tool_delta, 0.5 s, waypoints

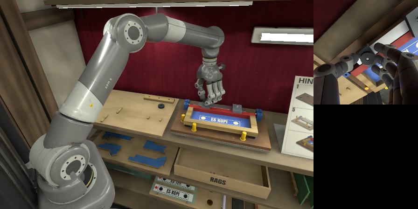R 222 484 784, 2 100 -4, 49 -5 -87, 37, tips 0 -29 175, 30 27 177, 0 31 179, -30 27 177. Camera 582, -3 54 84, 100 5 0

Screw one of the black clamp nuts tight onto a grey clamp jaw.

R500503500500500500507t500494500i500505500m500502499r500506500
